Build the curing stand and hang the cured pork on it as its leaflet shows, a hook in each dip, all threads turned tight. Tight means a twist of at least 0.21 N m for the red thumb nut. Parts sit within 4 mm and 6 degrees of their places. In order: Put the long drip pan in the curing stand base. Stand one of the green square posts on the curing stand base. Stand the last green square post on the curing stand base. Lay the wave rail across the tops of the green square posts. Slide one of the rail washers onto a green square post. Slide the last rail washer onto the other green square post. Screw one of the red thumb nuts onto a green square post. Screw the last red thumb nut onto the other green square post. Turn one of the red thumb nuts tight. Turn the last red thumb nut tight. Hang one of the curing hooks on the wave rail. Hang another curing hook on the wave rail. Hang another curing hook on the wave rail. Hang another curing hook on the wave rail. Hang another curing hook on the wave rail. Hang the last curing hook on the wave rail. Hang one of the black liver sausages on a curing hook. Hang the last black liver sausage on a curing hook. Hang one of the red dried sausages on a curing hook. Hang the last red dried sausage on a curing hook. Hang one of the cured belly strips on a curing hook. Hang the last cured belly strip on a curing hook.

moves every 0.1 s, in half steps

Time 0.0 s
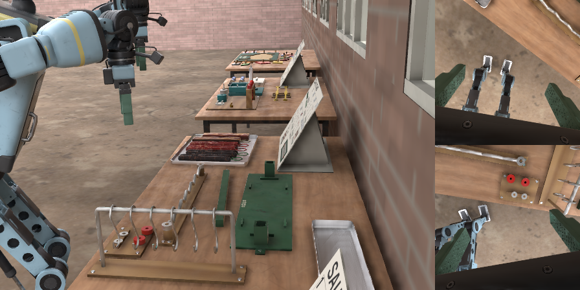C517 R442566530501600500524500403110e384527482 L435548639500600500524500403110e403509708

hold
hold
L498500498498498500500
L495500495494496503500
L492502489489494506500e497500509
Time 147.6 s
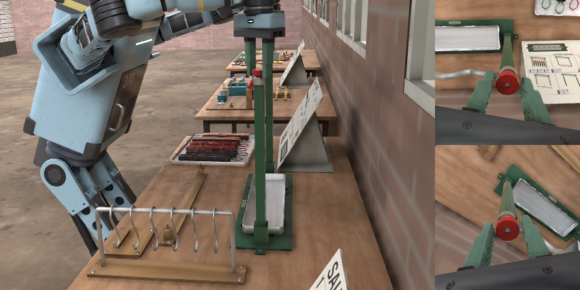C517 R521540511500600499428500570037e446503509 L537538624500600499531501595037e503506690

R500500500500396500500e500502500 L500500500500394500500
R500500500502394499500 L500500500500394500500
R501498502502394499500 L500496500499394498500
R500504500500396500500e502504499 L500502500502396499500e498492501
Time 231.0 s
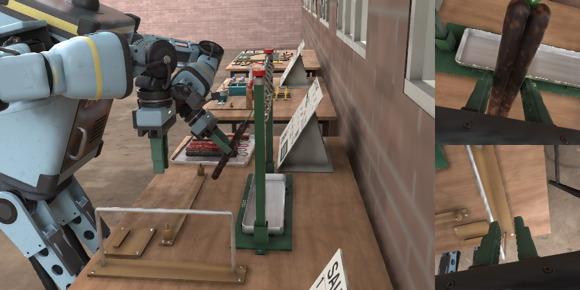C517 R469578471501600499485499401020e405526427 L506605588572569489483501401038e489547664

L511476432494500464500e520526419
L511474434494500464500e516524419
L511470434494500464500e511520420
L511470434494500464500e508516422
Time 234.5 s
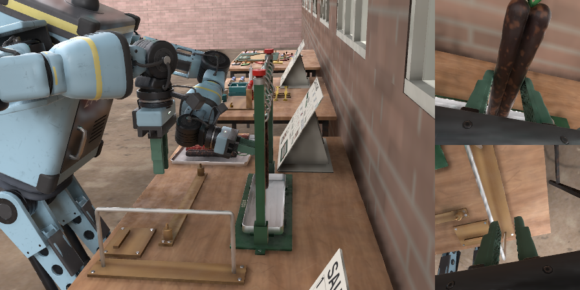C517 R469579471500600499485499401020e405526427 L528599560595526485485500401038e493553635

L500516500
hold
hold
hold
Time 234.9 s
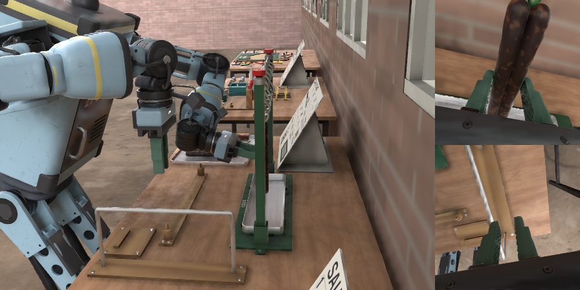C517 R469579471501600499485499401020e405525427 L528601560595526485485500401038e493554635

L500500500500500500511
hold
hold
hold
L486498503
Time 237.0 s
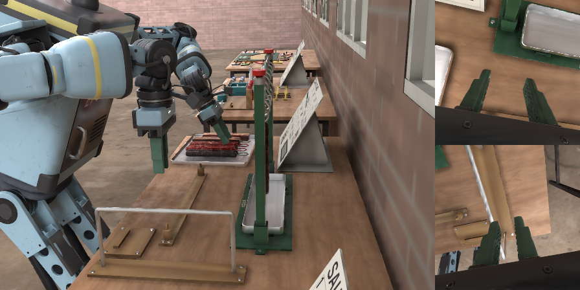C517 R469579471501600499485500401020e405525427 L503610630544590493482501402046e462531702

L476512601508500536500e422494547
L476510601506500536500e427500537
L474510601506500538500e437504529
L474510601506500538500
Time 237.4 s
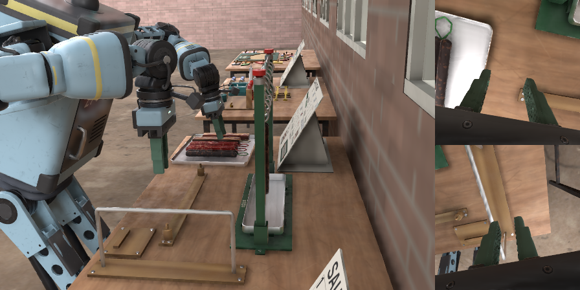C517 R469579471501600499485499401020e405526427 L498612652519598497482500402046e446531711

L474510601508500538500
L474508601508502538500
L474508601506502538500
L478518595505500534500
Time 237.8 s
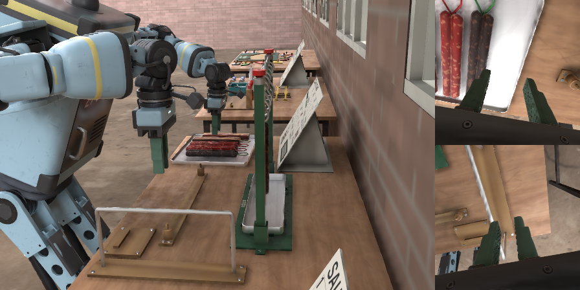C517 R469579471501600499485499401020e405526427 L493614673491600501481499402046e439532714

L480538585505500530500
L485550561505502522500
L491554530504500512500
L496542510502500504500
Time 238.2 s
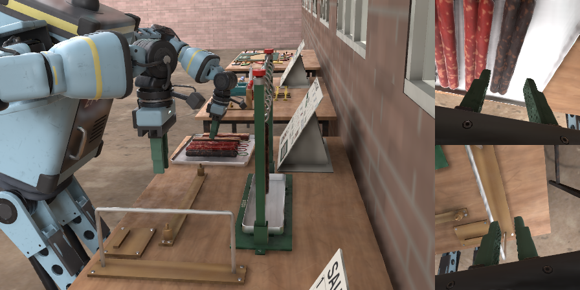C517 R469579471501600499485499401020e405526427 L490623687475597504481499402046e443533712

L500520502
hold
hold
hold
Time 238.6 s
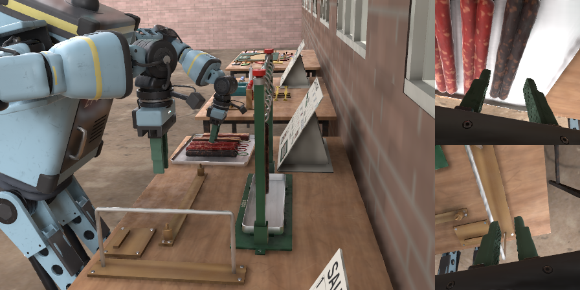C517 R469579471501600499485499401020e405526427 L490626687475597504481499402046e444533712

L500522498
L498546498
L498550498
L500542500
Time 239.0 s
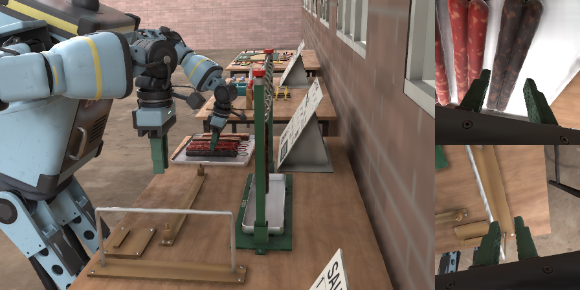C517 R469579471501600499485499401020e405526427 L490634687475597504481499402046e448535710

L500536498
L498530500
L500518500
hold
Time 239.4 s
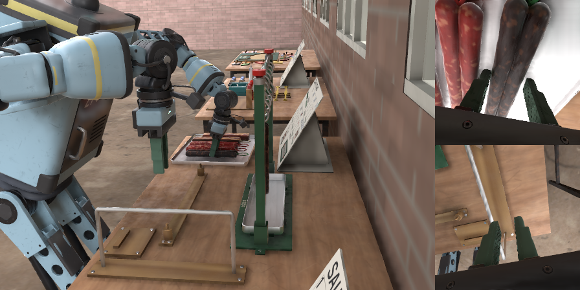C517 R469579471501600499485499401020e405526427 L490640687475597504481499402046e451537709

hold
L500498500500502500460
L500500500500502500460
L500500498500500500460
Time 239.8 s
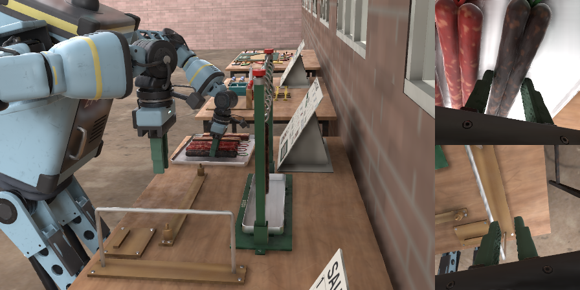C517 R469579471501600499485499401020e405526427 L490640687475597504480499402038e451537709

L500500500500500500490
L500496500500500500490
L500476500500500500490
L502452496500500498500
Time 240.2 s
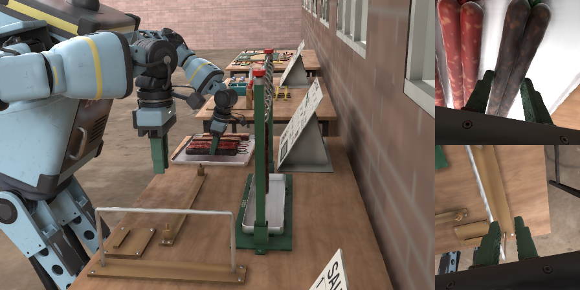C517 R469579471501600499485499401020e405526427 L490636687475597504480499402038e450536709

L506436490498500490500
L511432482497498482500
L511444480497498480500
L511462482497500482500
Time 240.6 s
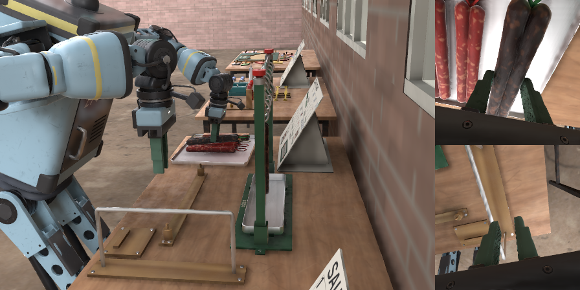C517 R469579471501600499485499401020e405526427 L492624683488599502481500402037e440533713

L507482488
hold
L500500498500500500500
hold
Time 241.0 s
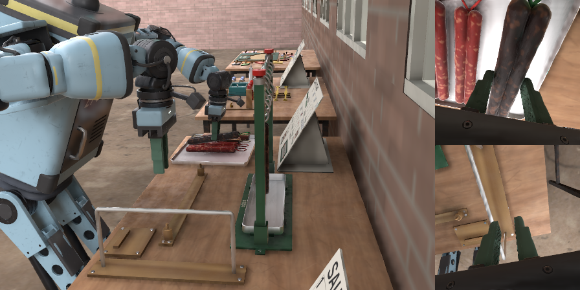C517 R469579471501600499485499401020e405526427 L493622682490600502481500402037e438533714

L500496498500500498500
L506482490498500490500
L513468479497500480500
L517456467497500470500
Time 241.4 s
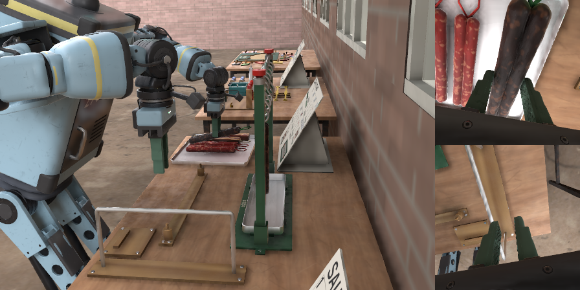C517 R469579471501600499485499401020e405526427 L494618679501600500481501402037e435533715

L520452455495500466500
L524456445492498464500
L525464435492498462500
L527474427494500460500
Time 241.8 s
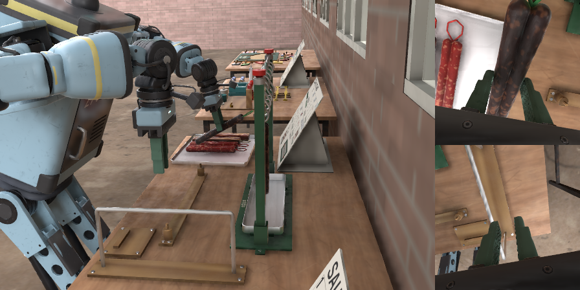C517 R469579471501600499485499401020e405526427 L499609666528596496482501402037e429532716

L529484417494500462500
L528496407494500462500
L530502401494500462500
L530506397492500462500e591512470
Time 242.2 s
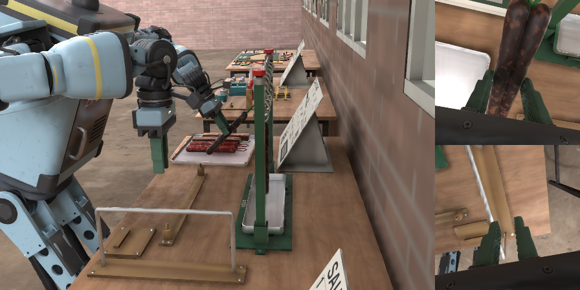C517 R469579471501600499485499401020e405526427 L505608646553584493483502401037e439534714

L530508395492500462500
L530504393492500460500
L525502391492500460500
L521494389492500462500e599558418
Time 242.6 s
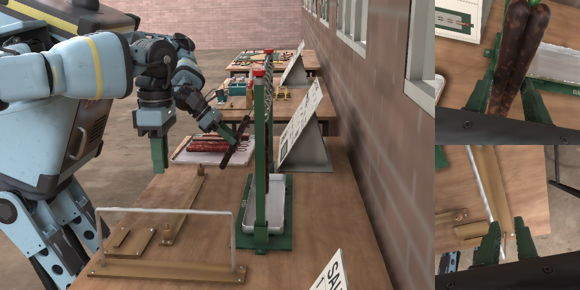C517 R469579471501600499485499401020e405526427 L511610623575566489484501401037e461541702

L519486389492500462500e590558408
L513474389492500464500e580556401
L505466390493500468500e568554397
L502458394495500470500e558546395
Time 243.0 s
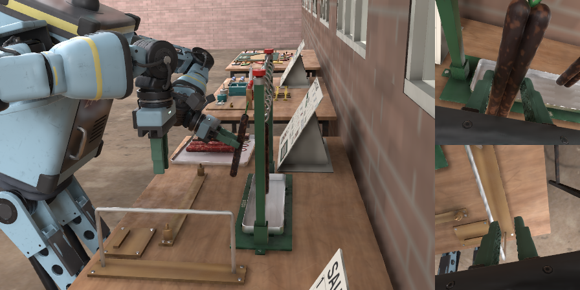C517 R469579471500600499485499401020e405526427 L513604599588544486484500401037e479553681

L504454398495500472500e548538394
L514456403495500474500e540526400
L526462413497500478500e530514413
L542474440499500486500e520500445
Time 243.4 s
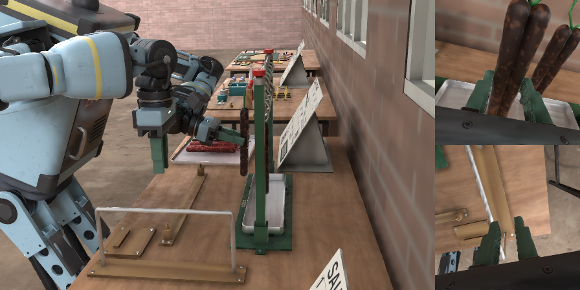C517 R469578471501600499485499401020e405525427 L517595579595528485484500401037e487559659

L547488470500500494500e511490478
L532496491
L512498499
hold
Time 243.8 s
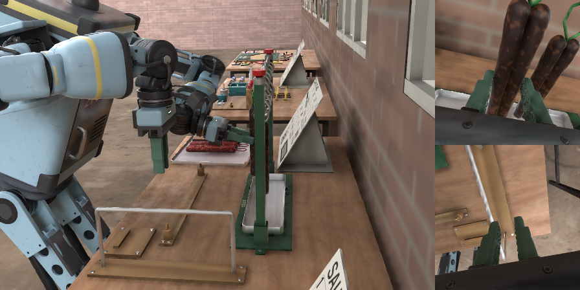C517 R469579471501600499485499401020e405525427 L522594577595527485484500401037e489558656

hold
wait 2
L498502502500500498500
hold
hold
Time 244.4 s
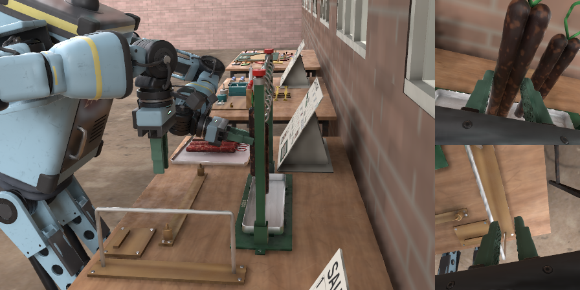C517 R469579471501600499485499401020e405525427 L522595577595526485484500401037e488558656

hold
L516500501
L530502501
L536502498
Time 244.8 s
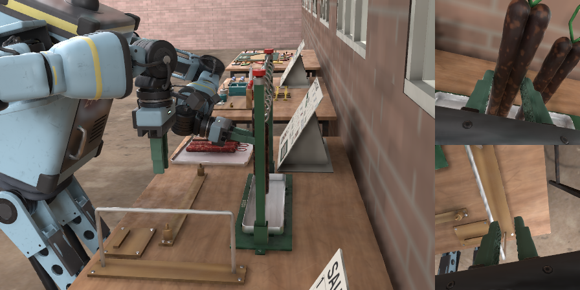C517 R469579471501600499485499401020e405525427 L525595577595526485485500401037e488558657

L532504497
L524512497e502496496
L514522497e502502494
L506528498e498510494
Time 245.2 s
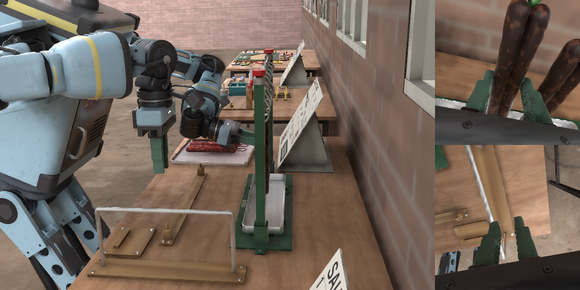C517 R469579471501600499485499401020e405525427 L531597577596526485485500401037e489557656

L502530500e496514496
L500518500
hold
L500498500500500502500
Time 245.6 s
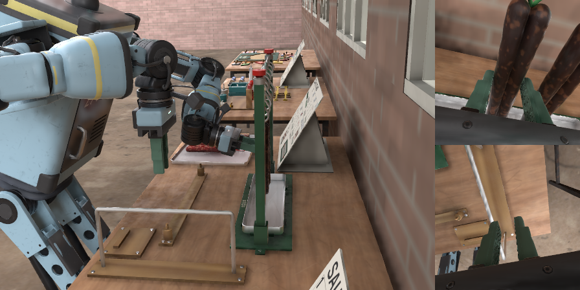C517 R469579471501600499485499401020e405525427 L531602577595526485484500401037e488560656

hold
hold
hold
L500500500500500498500
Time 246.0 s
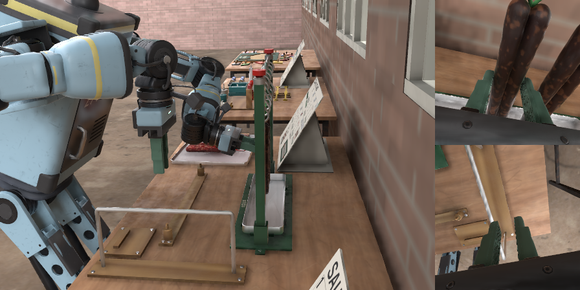C517 R469579471501600499485499401020e405525427 L531602577595527485484500401037e488559656

L500500500500500498511
hold
hold
hold
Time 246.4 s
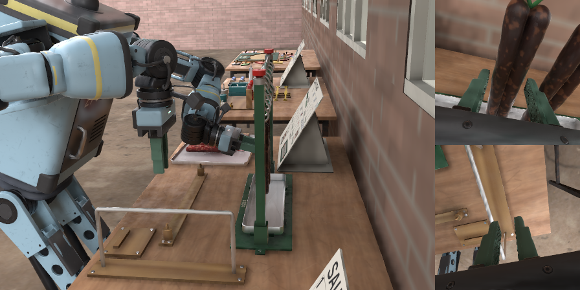C517 R469579471501600499485499401020e405525427 L531602577595526485484500401048e488559656

L484498503
L456496508500500502500
L441500528500500508500e491502526
L444508560503500518500e486486557
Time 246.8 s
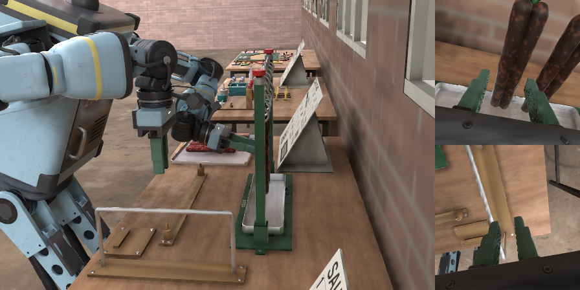C517 R469579471501600499485499401020e405525427 L523601579595529485484500401048e487560658

L464516586505500528500e476470585
L484522601508500536500e464456602
L494524606508500538500e456446606
L493526608508500540500e446444604
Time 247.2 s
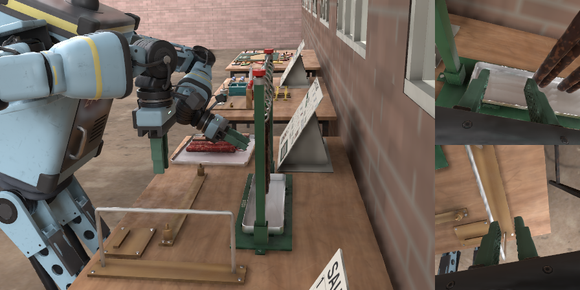C517 R469579471500600499485499401020e405525427 L518606603583554487484501401048e480552679

L489524609508500540500e438444597
L485522609508500538500e432444587
L479524609508500540500e425450579
L472522607508500540500e421458569
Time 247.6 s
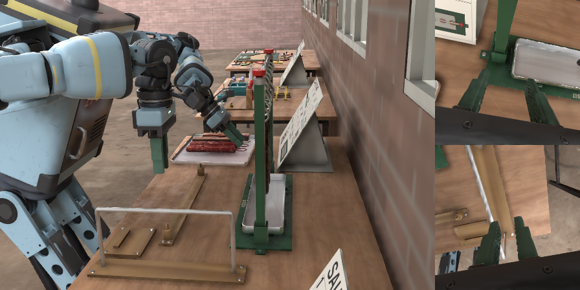C517 R469579471501600499485500401020e405525427 L515610623567574490483502401048e466540698

L469520609508500540500e419462561
L467520609506500538500e418468551
L464518608506500538500
L462516608508500540500
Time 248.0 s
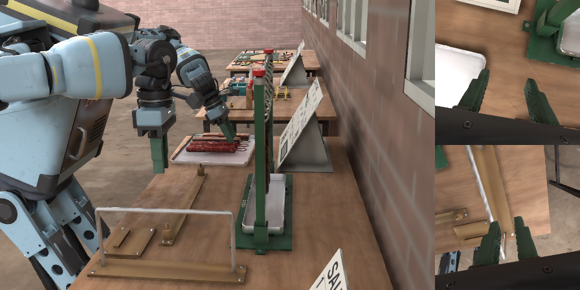C517 R469578471501600499485500401020e405525427 L508615650541591494482501402048e448534710

L462514608508500542500
L462510606508502540500
L462504606506502540500
L462500604506500540500
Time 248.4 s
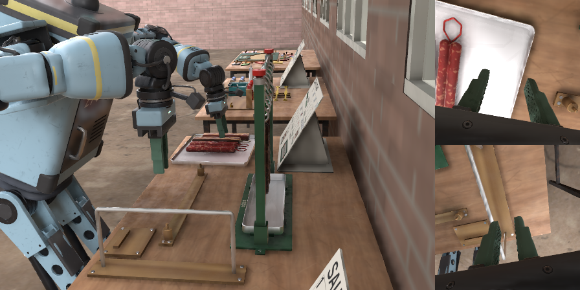C517 R469579471501600499485499401020e405526427 L500616673513599498481500402048e436532715

L462498604508500540500
L460496602508502540500
L462504600506502540500
L466520592506500536500
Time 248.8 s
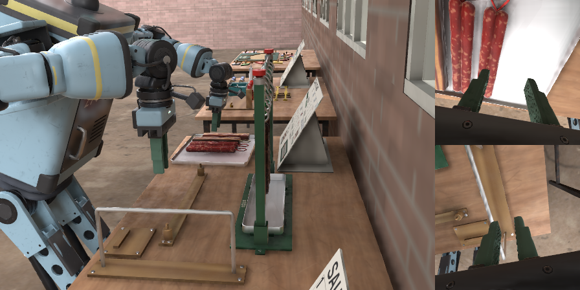C517 R469579471501600499485499401020e405525427 L492617694485599502480499402048e433532715

L475538569505500528500
L484552537505500516500
L495544512
L498522504
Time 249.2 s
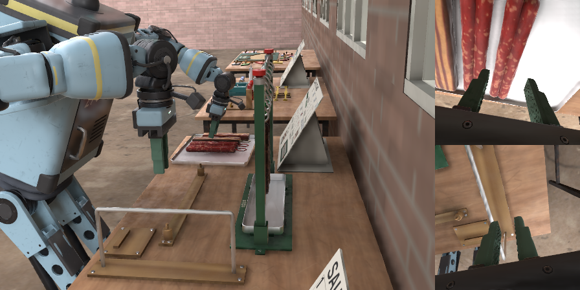C517 R469579471501600499485499401020e405526427 L490626701475597504481499402048e439534714

hold
hold
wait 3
L502500498
hold
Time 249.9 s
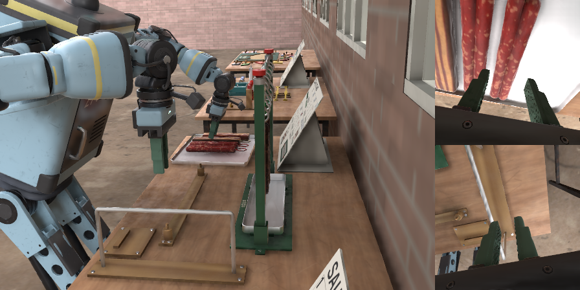C517 R469579471501600499485499401020e405525427 L490626701475597505481500402048e439534714

hold
hold
L500522500500502500500
L498544500e530504491
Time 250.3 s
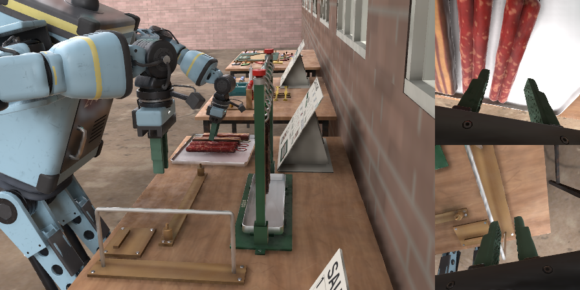C517 R469579471501600499485499401020e405525427 L490629701475597505480500402048e440534713

L498550498
L502542500
L498538500
L500530500
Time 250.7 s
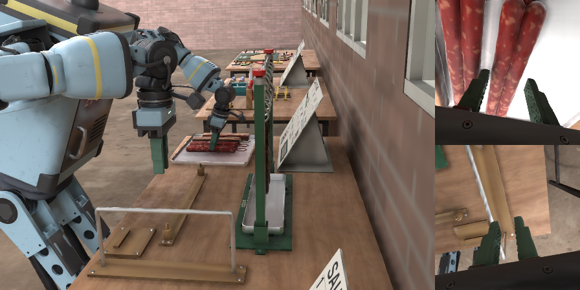C517 R469579471501600499485499401020e405525427 L490638701475597505480500402048e445535711

L500518498
hold
L500500500
L500498500500500500460
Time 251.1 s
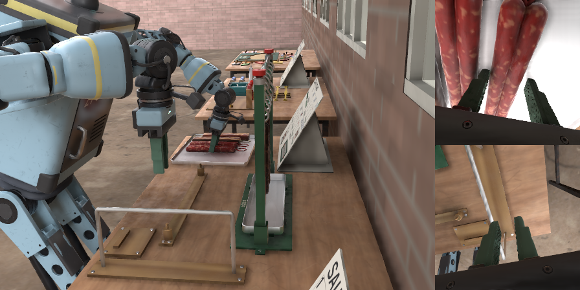C517 R469579471501600499485499401020e405525427 L490640701475597505480500402047e447536711

L500500500500500500460
L500500500500500500460
hold
L500496500
L500480500
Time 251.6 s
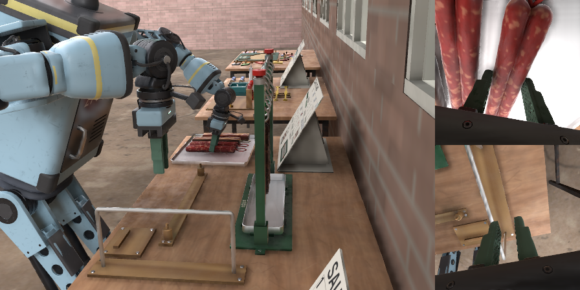C517 R469579471501600499485499401020e405525427 L490639701475597505480500402040e446536711

L502460496
L501446482500500498500
L503444468500500496500
L502458460498500494500
